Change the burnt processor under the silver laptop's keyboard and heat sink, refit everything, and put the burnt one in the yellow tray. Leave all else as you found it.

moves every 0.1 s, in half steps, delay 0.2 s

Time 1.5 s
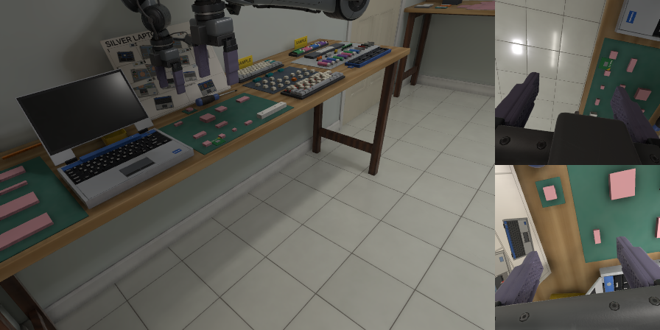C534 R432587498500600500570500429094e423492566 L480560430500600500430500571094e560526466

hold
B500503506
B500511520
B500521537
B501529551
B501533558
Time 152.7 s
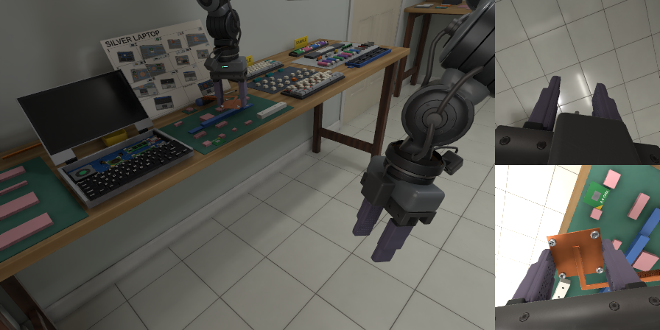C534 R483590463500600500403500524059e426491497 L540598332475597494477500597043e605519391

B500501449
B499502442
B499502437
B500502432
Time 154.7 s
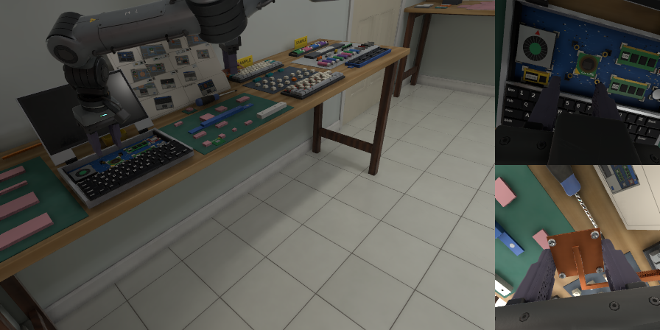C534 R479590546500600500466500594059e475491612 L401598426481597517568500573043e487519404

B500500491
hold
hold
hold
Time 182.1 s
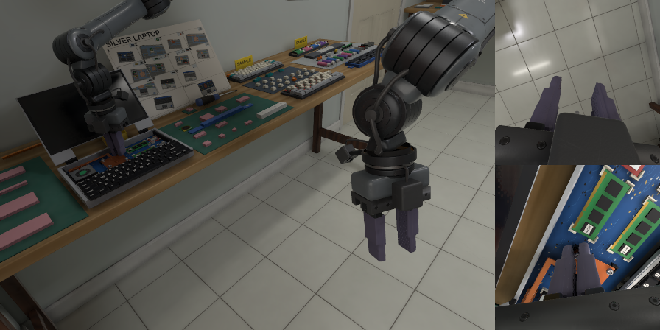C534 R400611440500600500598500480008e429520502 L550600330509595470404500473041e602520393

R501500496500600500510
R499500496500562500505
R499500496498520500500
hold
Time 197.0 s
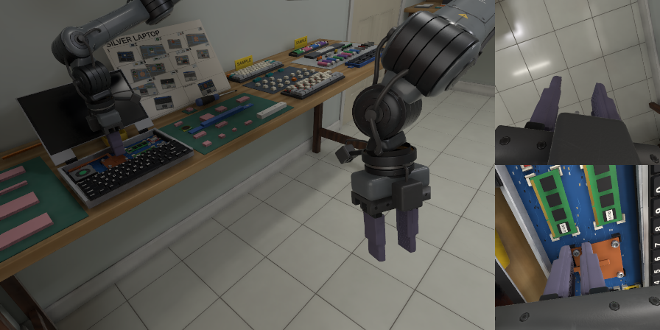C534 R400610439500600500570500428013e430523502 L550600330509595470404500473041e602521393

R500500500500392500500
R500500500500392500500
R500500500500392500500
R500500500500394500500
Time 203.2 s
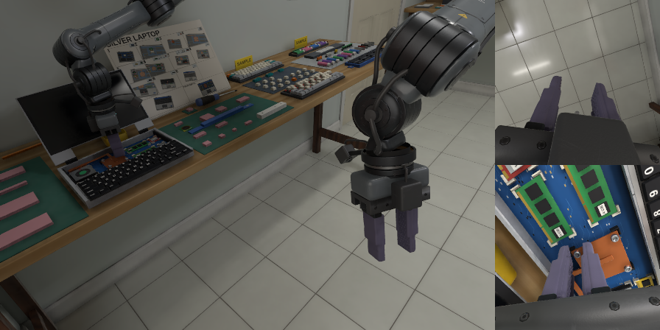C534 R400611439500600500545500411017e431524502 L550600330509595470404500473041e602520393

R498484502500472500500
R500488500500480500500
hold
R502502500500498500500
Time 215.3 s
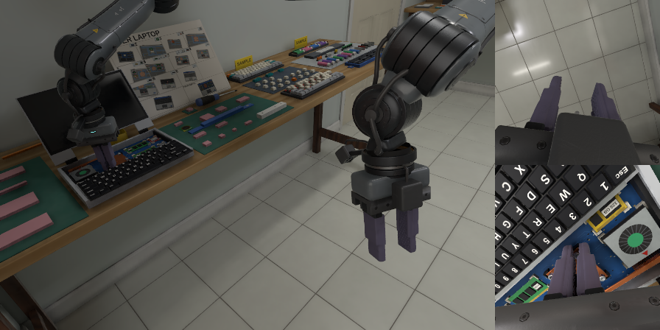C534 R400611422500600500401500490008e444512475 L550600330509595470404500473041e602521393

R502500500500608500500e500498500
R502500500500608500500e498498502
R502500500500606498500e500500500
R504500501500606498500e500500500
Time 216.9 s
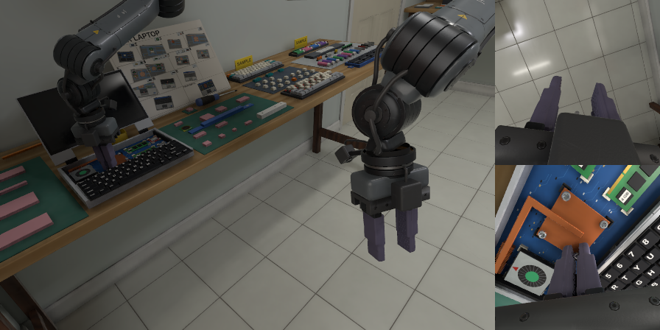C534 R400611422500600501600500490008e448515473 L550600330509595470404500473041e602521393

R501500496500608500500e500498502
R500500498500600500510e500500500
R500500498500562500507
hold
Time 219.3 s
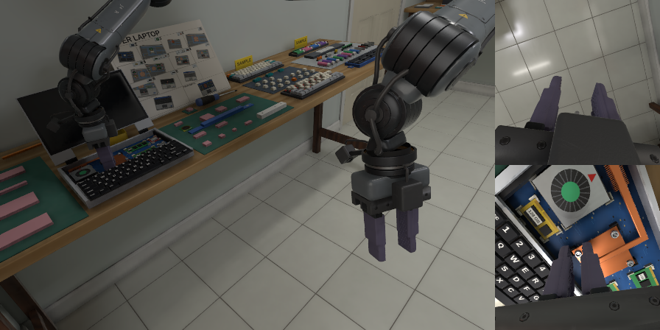C534 R400611422500600500452500588015e442508477 L550600330509595470404500473041e602521393

R500502500500392500500e500502500
R500500500500392500500e500500500
R500500500500392500500e498498500
R500500500500392500500e498500500
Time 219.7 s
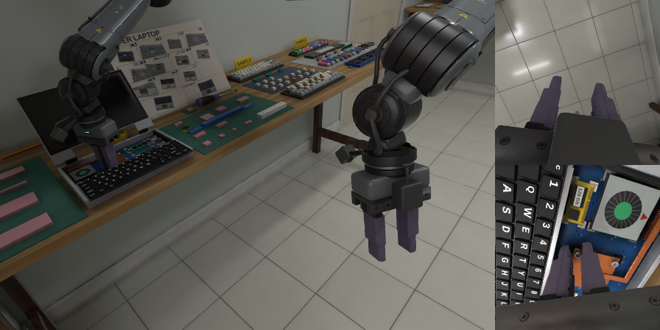C534 R400611422500600500403500524015e442508477 L550600330509595470404500473041e602521393

R500500500500392500500e500500500
R500500500500392498500e502498500
R500500500500392500500
R500500500500400500500
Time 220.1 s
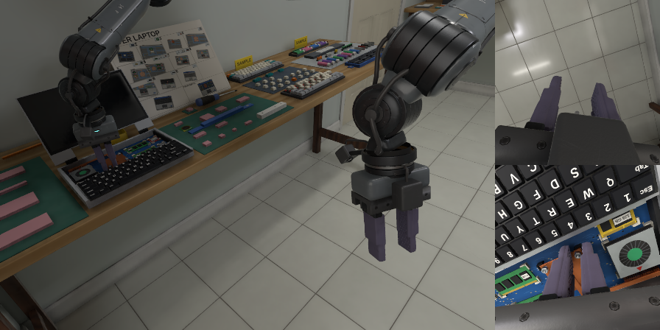C534 R400611422500600500417500444015e442508477 L550600330509595470404500473041e602520393

R500498500500438500500
hold
R500500500500498500500
R500502500500500500485
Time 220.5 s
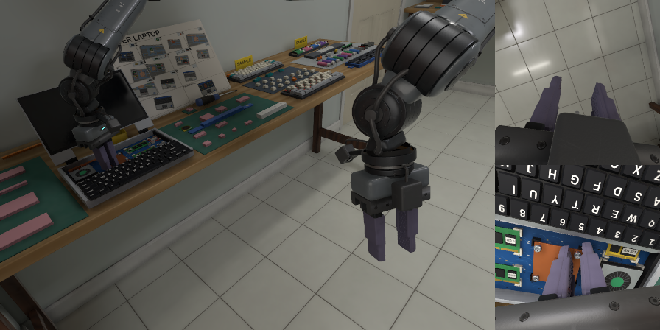C534 R400611422500600500462500407015e440505477 L550600330509595470404500473041e602521393

R500500500
hold
hold
hold
hold
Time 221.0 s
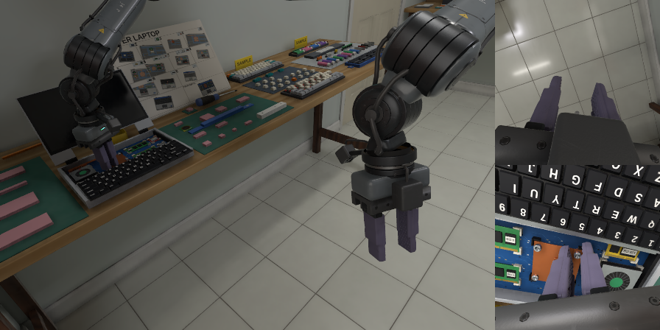C534 R400611422500600500463500407013e440505478 L550600330509595470404500473041e602521393

hold
hold
R500500500500546500500
R500500500500594500500e511530495
R500500500500608500500
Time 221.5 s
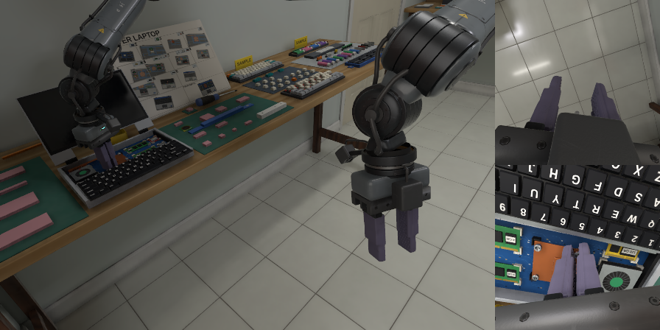C534 R400611422500600500458500409007e440505477 L550600330509595470404500473041e602521393

R500500500500608500500
R500500500500608500500
R500500500500608500500
R502500500500608500500e522518487
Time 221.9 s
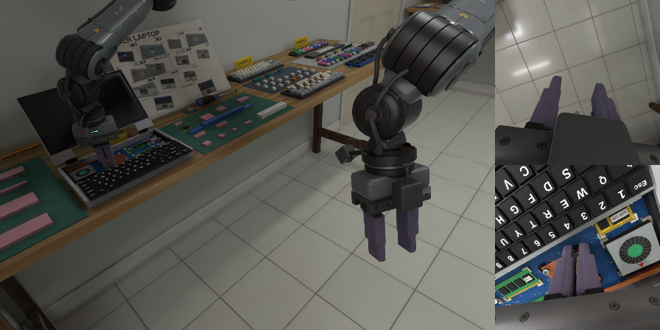C534 R400611422500600500405500470007e443511476 L550600330509595470404500473041e602520393

R502500500500606500500e509508495
R502500500500606500500e502502498
R502500500500608500500e500500500
R502500500500608500500e500498500
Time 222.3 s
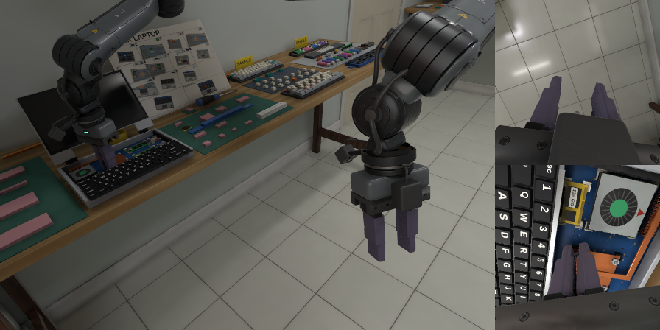C534 R400611422500600500413500550007e448515473 L550600330509595470404500473041e602521393

R502500500500608500500e500498500
R502500500500608500500e500500500
R504500501500606500500e498500500
R504500499500606498500e498498500
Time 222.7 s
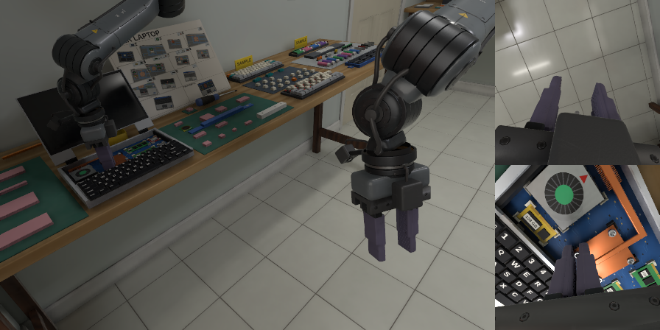C534 R400611422500600500479500598007e448515473 L550600330509595470404500473041e602520393

R504500499500608498500e500498500
R502500498500608500500e502500500
R502500498500608500500e500500500
R502500498500608500500e500500500
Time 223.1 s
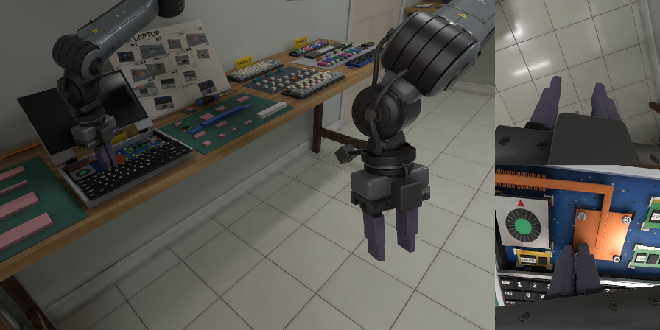C534 R400611422500600500558500581007e448515473 L550600330509595470404500473041e602520393

R502500498500608500500e500500500
R502500498500608500500e502500500
R502500498498608500500e500500500
R502500498498608500500e500500502
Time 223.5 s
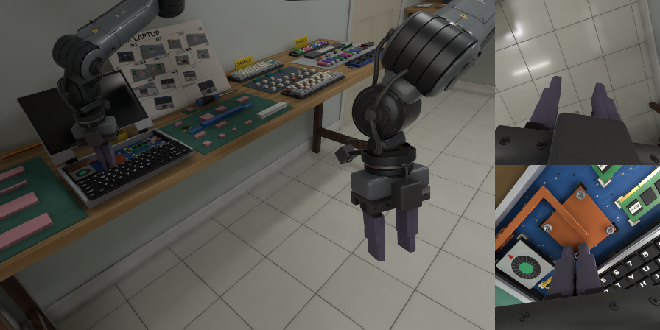C534 R400611422500600500599500512007e448515473 L550600330509595470404500473041e602521393

R500500498498608498500e498500502
R500500498500608498500e498498500
R500500498500600500510e500500500
R500500498500562500508
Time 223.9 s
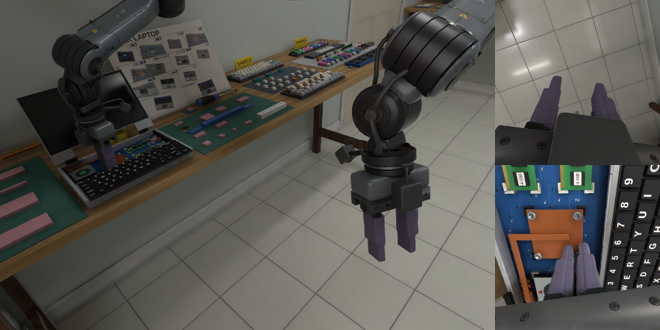C534 R400611422500600500575500434007e448515473 L550600330509595470404500473041e602520393

R500500498500522500500
hold
hold
hold
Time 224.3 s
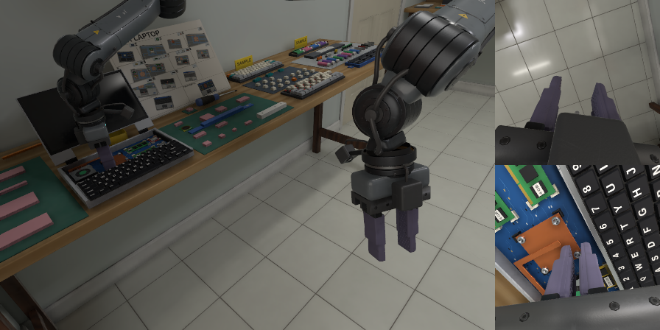C534 R400611422500600500545500411015e449515473 L550600330509595470404500473041e602521393

R498500502500492500500
R498500500500454500500
R500500500500412500500e489492509
R500500500500394500500e496496503
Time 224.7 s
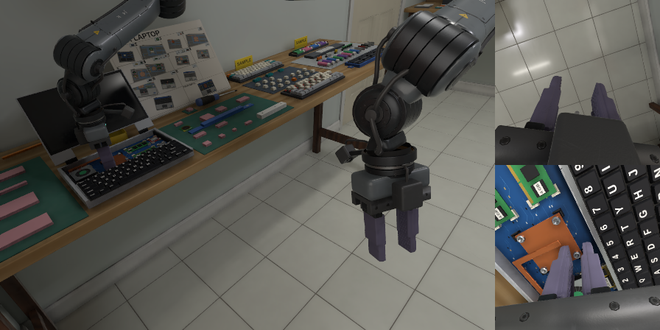C534 R400611422500600500552500414015e449515473 L550600330509595470404500473041e602521393

R500500500500392500500e500500500
R500498500500392500500e491494505
R500500500500392500500
R498498500500392500500
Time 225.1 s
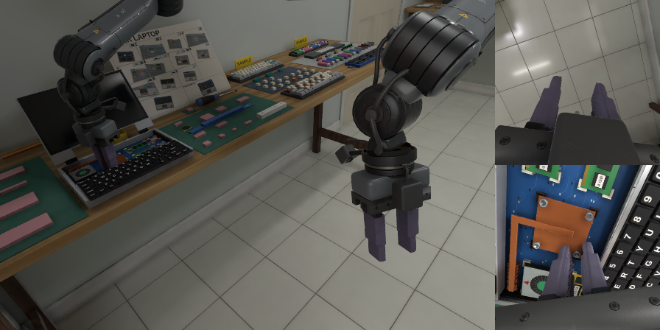C534 R400611422500600500597500477015e447514474 L550600330509595470404500473041e602520393

R500500500500392500500
R502500500500392500500
R502502502500392500500e491490505
R500500500500394500500e500500500
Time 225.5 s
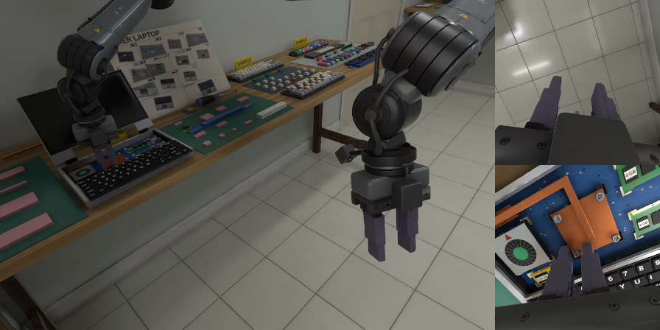C534 R400611422500600500582500557015e443510477 L550600330509595470404500473041e602521393

R500500500500394500500e502504498
R500500500500392500500
R500500500500392500500e498500500
R500500500500392500500
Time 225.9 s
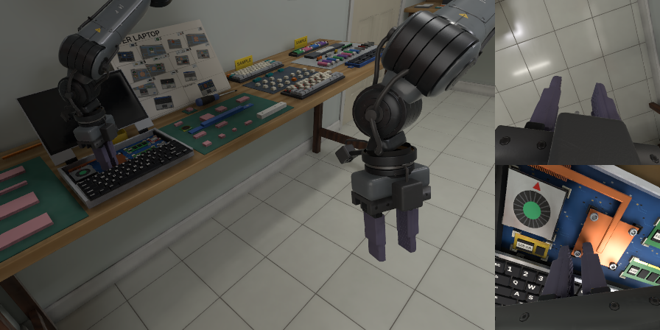C534 R400611422500600500513500599015e442509477 L550600330509595470404500473041e602520393

R500502500500392500500e500502498
R498500500500392500500e504506497
R500500500500392500500e500504498
R500500502500392500500e498500502
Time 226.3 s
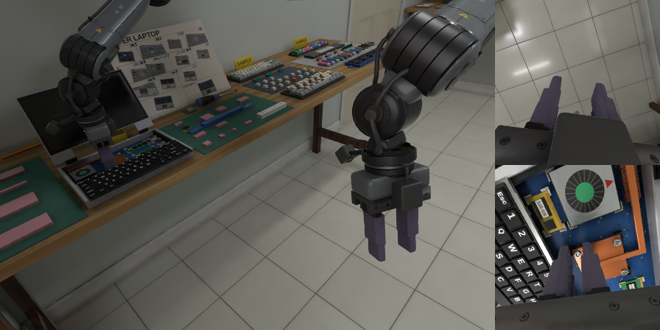C534 R400611422500600500435500576015e441508477 L550600330509595470404500473041e602520393

R500500502500392500500e498500500
R500498500500392500500e498498498
R500500498500392500500e502500498
R500500498500392500500e502500498
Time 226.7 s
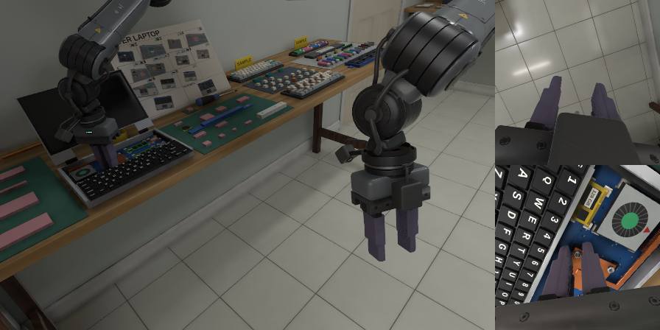C534 R400611422500600500400500503015e441508477 L550600330509595470404500473041e602520393

R502500500500392500500e500500500
R500500500500392500500
R498500502500398500500
R500500500500438500500
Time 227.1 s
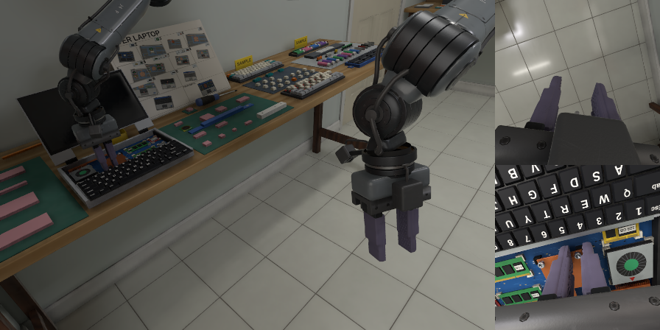C534 R400611422500600500430500428015e442508477 L550600330509595470404500473041e602520393

R500500500500480500500
hold
R500500500500500500485
hold
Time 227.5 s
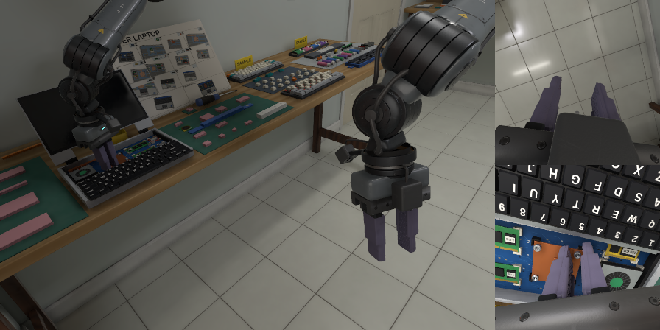C534 R400611422500600500463500407015e441505477 L550600330509595470404500473041e602520393

hold
hold
hold
hold
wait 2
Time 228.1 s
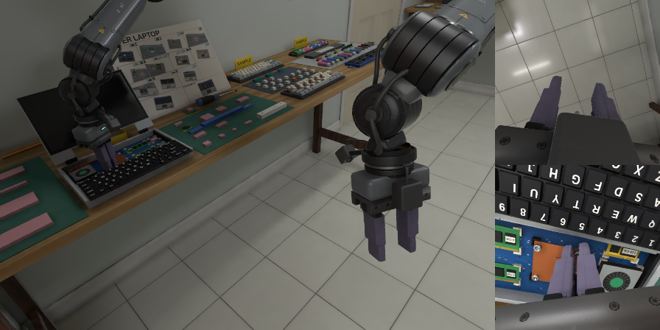C534 R400611422500600500463500407007e441505477 L550600330509595470404500473041e602520393

R500500500500546500500
R500500498500594500500
R500500498500608500500
R500500500500608500500
R500500500500608500500
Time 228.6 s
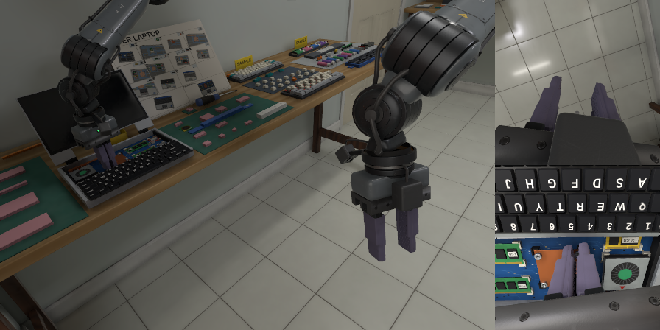C534 R400611422500600500433500426007e442508477 L550600330509595470404500473041e602520393

R500500500500608500500
R502500500500606500500
R502500500500606500500e511510491
R502500500500608500500e500502500
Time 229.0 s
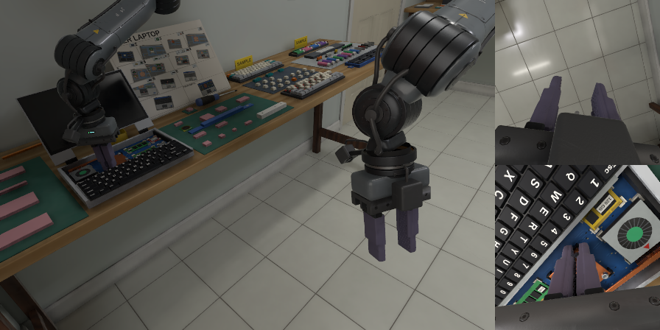C534 R400611422500600500400500501007e446514474 L550600330509595470404500473041e602520393

R502500500500608500500e500500500
R502500500500608500500e500498500
R502500500500608500500e498498500
R502500500500606498500e498498500
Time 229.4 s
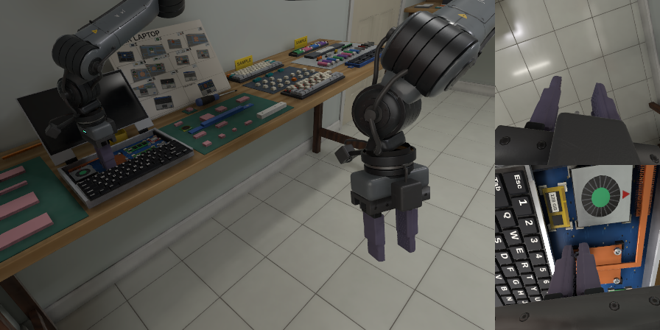C534 R400611422500600500433500574007e448515473 L550600330509595470404500473041e602521393

R502500498500606498500e500498500
R502500498500610500500e500500500
R502500498500610500500e500500500
R502500498500608500500e500500500
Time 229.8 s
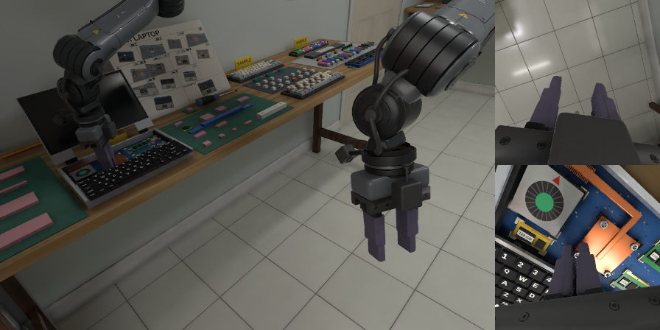C534 R400611422500600500509500600007e448515474 L550600330509595470404500473041e602520393

R500500498500608500500e500500500
R500500500500610500500e500500500
R500500500500610500500e500500500
R500500502500610500500e500502500
